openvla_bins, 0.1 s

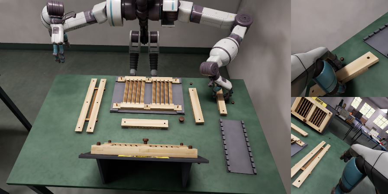R -497 -272 1247, 0 65 76, -4 76 -65, 119, tips 21 -14 152, 30 130 154, 6 130 155. L 500 -5 1351, 4 64 76, -100 -3 8, 45, tips 21 -25 153, 34 -91 155, 9 -90 155. Base. Camera 1055, 0 -65 -76

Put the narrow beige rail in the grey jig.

128 128 128 128 128 128 255 128 128 128 128 128 128 128 128 128 128 128 128 128 128 128 81 128 127 128 128 130 128 128 130 128 128 128 128
